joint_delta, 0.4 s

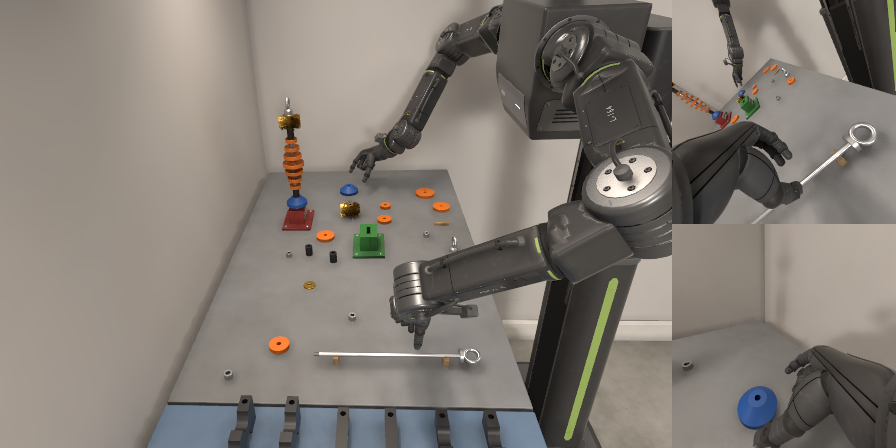R joints 50 73 -106 102 -14 -47 173, 444 -415 54, 50 29 -82, 50 -87 0, 51, tips 13 -4 104, 13 83 105, 5 37 63, -9 34 55, -18 33 50. L joints 22 77 -61 100 115 -48 -95, 331 328 67, 0 0 -100, 0 100 0, 28, tips 13 -19 104, 20 -59 105, 5 -59 105, -9 -34 56, -18 -33 50. Torso joints 840. Base. Camera 412 975 663, 7 -87 -49, -100 -5 -4

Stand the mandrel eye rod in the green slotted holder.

R500500500500500500500501t500500500m500500500r500501500l500500500 L485448492437485506462501t499500500i500500500m500500500r500500500l500500500 B500500500
